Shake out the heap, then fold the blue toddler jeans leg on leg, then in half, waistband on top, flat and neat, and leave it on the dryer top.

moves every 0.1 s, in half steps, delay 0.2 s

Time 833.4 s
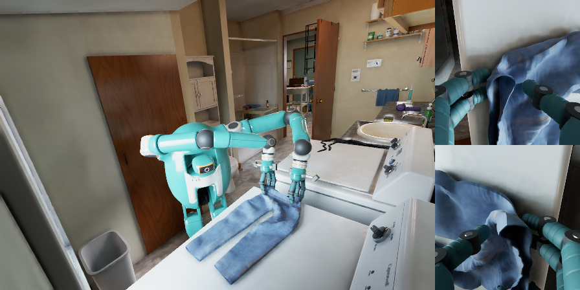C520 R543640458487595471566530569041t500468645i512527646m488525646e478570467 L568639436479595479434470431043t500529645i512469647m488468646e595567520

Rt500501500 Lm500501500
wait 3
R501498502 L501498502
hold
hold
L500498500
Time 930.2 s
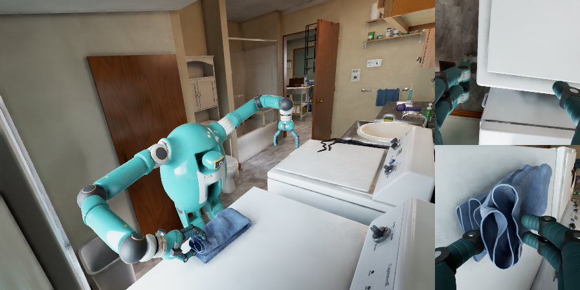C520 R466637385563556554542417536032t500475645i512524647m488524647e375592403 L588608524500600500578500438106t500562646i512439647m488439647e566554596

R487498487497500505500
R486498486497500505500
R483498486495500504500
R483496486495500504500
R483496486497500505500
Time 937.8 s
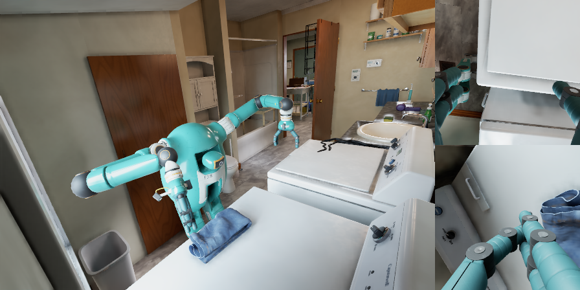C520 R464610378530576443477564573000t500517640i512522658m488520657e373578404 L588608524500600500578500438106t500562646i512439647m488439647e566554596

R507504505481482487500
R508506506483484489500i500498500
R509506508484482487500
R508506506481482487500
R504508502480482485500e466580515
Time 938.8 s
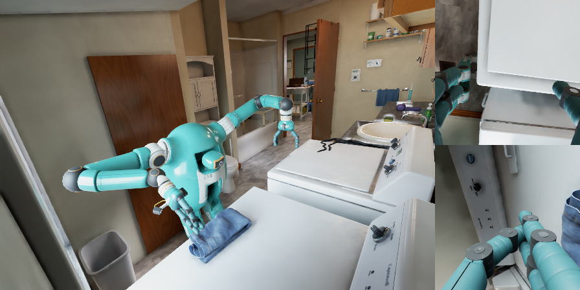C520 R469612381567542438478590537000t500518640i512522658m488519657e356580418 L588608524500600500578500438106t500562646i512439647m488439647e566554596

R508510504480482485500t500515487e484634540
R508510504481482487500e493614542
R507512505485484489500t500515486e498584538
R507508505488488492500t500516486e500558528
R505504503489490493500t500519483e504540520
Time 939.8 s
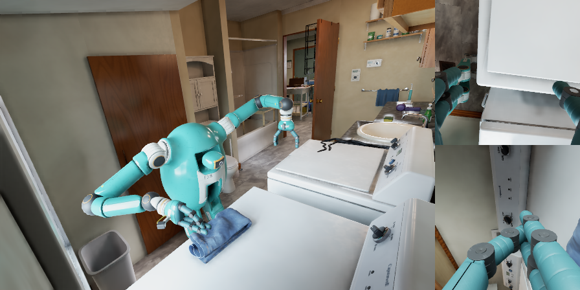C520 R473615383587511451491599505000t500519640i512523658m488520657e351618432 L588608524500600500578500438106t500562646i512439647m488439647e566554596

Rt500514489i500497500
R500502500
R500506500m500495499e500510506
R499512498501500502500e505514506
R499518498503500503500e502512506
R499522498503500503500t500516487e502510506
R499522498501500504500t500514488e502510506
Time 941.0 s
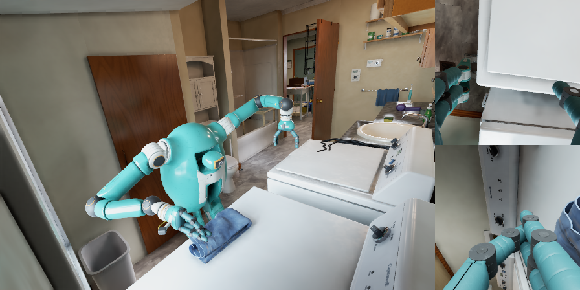C520 R472622383586516452486599508000t500519641i512523658m488521657e352623435 L588608524500600500578500438106t500562646i512439647m488439647e566554596

Re503506503
Rt500515488
Rt500516488m500494498
Rt500515488
R500502500t500516487
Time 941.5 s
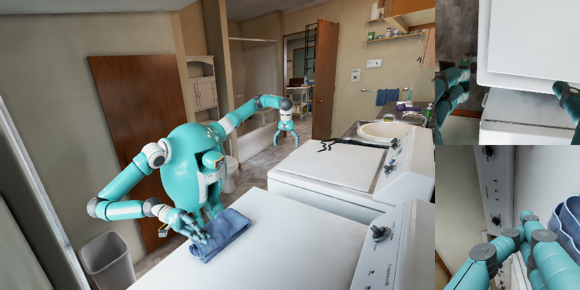C520 R472625383586517452485598509000t500519641i512523658m488521657e352624436 L588608524500600500578500438106t500562646i512439647m488439647e566553596

R500506500t500515487
R500510500t500514488e504514507
R500512500t500516486e505516509
R500512500t500515486e505516509
R500510500t500513488e505514509
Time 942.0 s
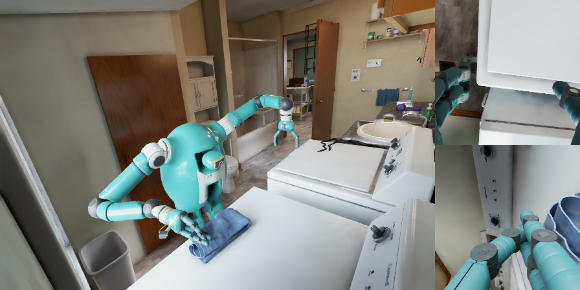C520 R472627383586517452485598509000t500519641i512524658m488521657e352625436 L588608524500600500578500438106t500562646i512439647m488439647e566554596

R500512500t500514487e505514509
R500510500t500515487e505514509
R500514500t500518485e505514509
R500512500t500514489e505514509
R500510500t500517488i500495500m500493498e505512509
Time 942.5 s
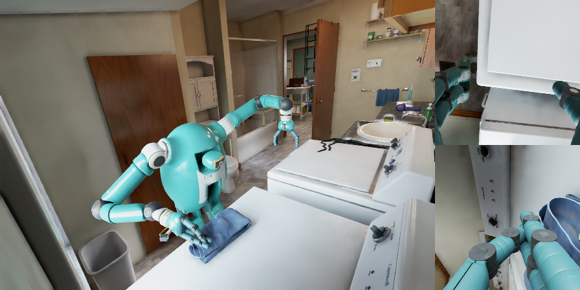C520 R472630383586517452485598509000t500519641i512524658m488521657e354630439 L588608524500600500578500438106t500562646i512439647m488439647e566554596

R500512500t500516490i500494499m500492498e505512509
R500510500m500491498e505512509
R500514500i500496500e505512509
R500512500t500515490i500494500m500490498e502510509
R500512500t500518487m500489498e503512510
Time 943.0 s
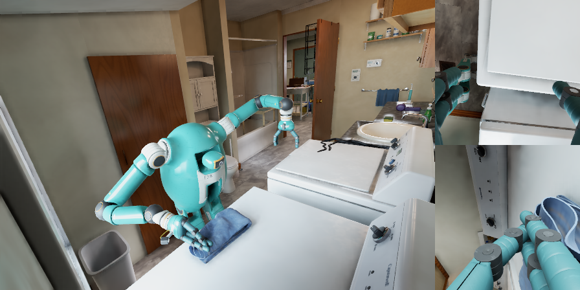C520 R472633383586517452485598509000t500521642i512523658m488521658e355633442 L588608524500600500578500438106t500562646i512439647m488439647e566554596

R500512500t500516489i500490499e505512509
R500510500t500519486i500486498e505510509
R500512500t500518487i500484498e505510509
R500512500t500518488i500482497e505512509
R500514500i500481496m500488498e505512509
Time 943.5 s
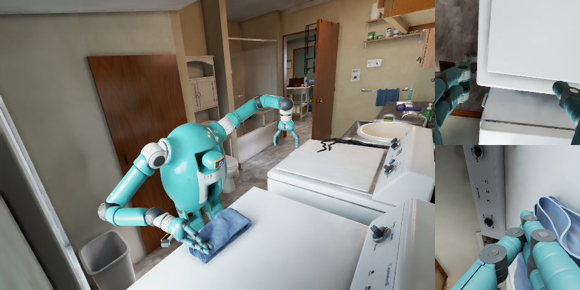C520 R472636383586517452485599509000t500521643i512523658m488521658e356636444 L588608524500600500578500438106t500562646i512439647m488439647e566554596

R499512498i500480495m500486497e505510509
R499510498t500517488m500484497e506508508
R500512500t500515489i500478494m500483496e504508507
Ri500477494m500482496e503504503
Rt500517488i500477494m500481495
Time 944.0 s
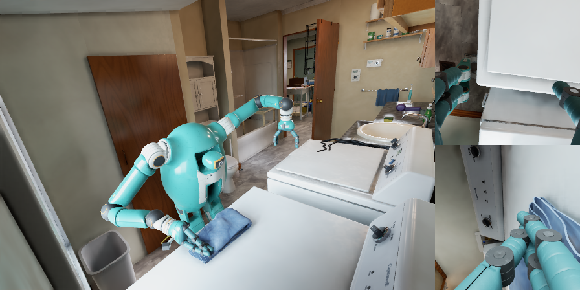C520 R472639383586517452485599509000t500522643i512519657m488521658e357639446 L588608524500600500578500438106t500562646i512439647m488439647e566554596

Rt500517489i500477494m500481494
Rt500518487i500476493m500481494
Rt500515489m500485495
Rt500514490m500484495
Rt500515489i500474493m500483495
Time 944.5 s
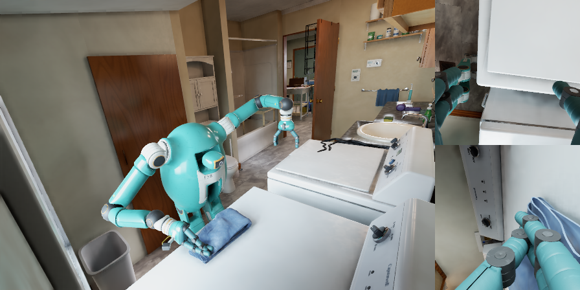C520 R472639383586517452485598509000t500522643i512517656m488516656e357639447 L588608524500600500578500438106t500562646i512439647m488439647e566554596

R500500500t500516489i500473493m500483495
R500494500i500473492m500482495
R500486500t500516489i500474493m500482495
R500480500t500517488i500472492m500481495
R500474500t500515490i500474492m500480495
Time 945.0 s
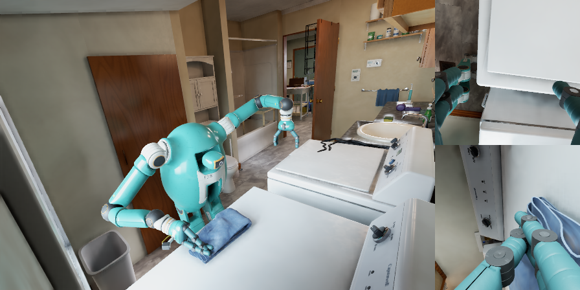C520 R472638383586518452485598509000t500522643i512517657m488515655e357639447 L588608524500600500578500438106t500562646i512439647m488439647e566554596

R500472500t500516488i500488498m500487498
R500470500t500515490i500493499m500494499
R500470500t500517488i500494499m500497500
R500472500t500515490i500494499m500496500
R502472499i500494499
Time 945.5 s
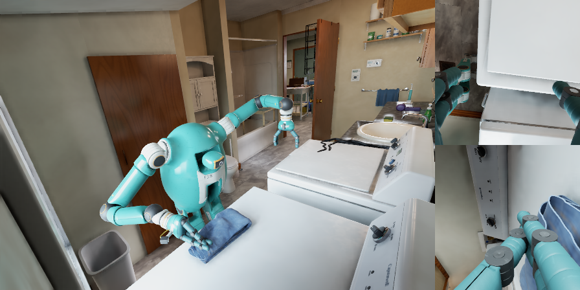C520 R472631383586517452485598509000t500522643i512520657m488518657e357638445 L588608524500600500578500438106t500562646i512439647m488439647e566554596

R502472499i500489499
R500470500t500512492i500488498m500494499
R500472500i500487497m500491498
R500474500i500487496m500491497
R500478500t500511492m500488496
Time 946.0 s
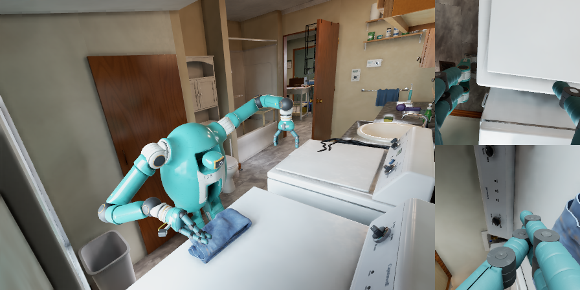C520 R472623383586517452485598509000t500524642i512522658m488522658e358636441 L588608524500600500578500438106t500562646i512439647m488439647e566554596

R501484502t500511492i500488497
R500492500i500486497m500490498
Ri500491499m500491499
Rt500511491
R500500500i500491500m500491500
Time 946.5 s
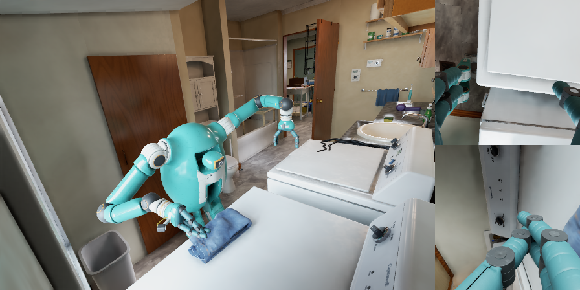C520 R472619383586517452485598509000t500525642i512520656m488519656e358635439 L588608524500600500578500438106t500562646i512439647m488439647e566554596

Rt500511490m500487498
R504500505t500513488i500489499m500491500
R511502509t500513488i500490499
R521504516t500514487i500492499m500492499e517514496
R531506524500498500500i500493499m500495499e525522495
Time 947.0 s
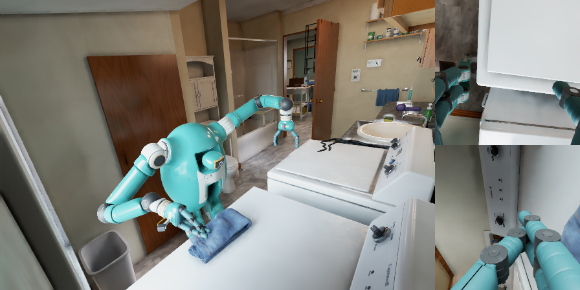C520 R473619384586517452485598509000t500523642i512521657m488521657e358635439 L588608524500600500578500438106t500562646i512439647m488439647e566554596

R534506529i500491499m500494499
R533510530i500492499
R532508528500498500500t500514488m500494499
R530510527t500517486i500492499m500495499
R528512524500498500500t500514489i500493499m500495498
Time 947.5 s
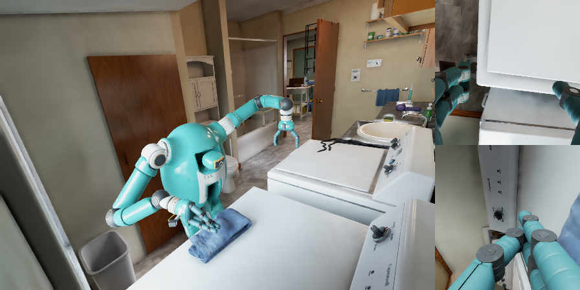C520 R481621390586517453485599508000t500521642i512521658m488521658e366642439 L588608524500600500578500438106t500562646i512439647m488439647e566554596

R524514519t500515489
R520512515500498500500t500512491e524522514
R516512513t500516487i500494499m500498498e523522518
R509514508t500513489i500494499m500496499e517520520
R504518505t500513488i500495500e511518522
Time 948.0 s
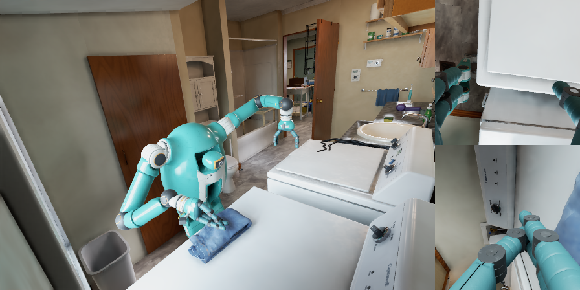C520 R488624396587517454485599508000t500523641i512522658m488520656e374649441 L588608524500600500578500438106t500562646i512439647m488439647e566554596

R503520503500498500500t500510490i500496500m500496500e508516522
R501522502t500509491i500496500e506514526
R501524502t500512489i500494499m500496501e506514526
R503524503500500500500t500511489i500492499m500496500e506512526
R501530502t500513488m500497500e507512528
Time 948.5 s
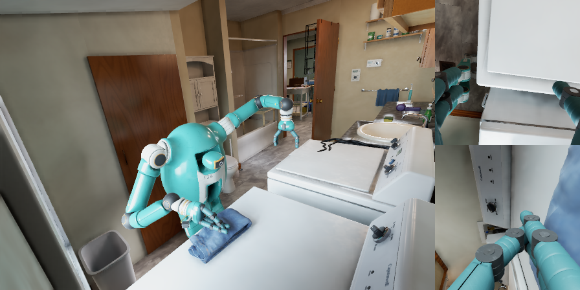C520 R489629397588517455485599508000t500522641i512523658m488519656e377654448 L588608524500600500578500438106t500562646i512439647m488439647e566554596

R502528499t500515485i500492499m500499500e506510526
R503526500t500513489i500492499m500497500e505510525
R501524502t500515488i500491499e506510523
R500520500t500514490i500490499m500492499e508510522
R500516500t500514490m500487498e507508518
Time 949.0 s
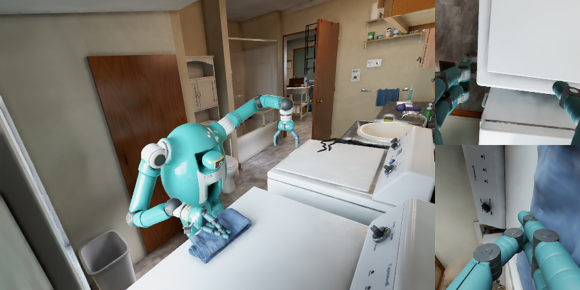C520 R490636397588517455485599508000t500522641i512521657m488521658e378657455 L588608524500600500578500438106t500562646i512439647m488439647e566554596

R500508500t500515490i500486498m500486497e506504510
Ri500485497m500485497
R502504499t500518487i500484497m500485496
R502504499t500519486i500483496m500487497
Rt500520485i500483496m500485497
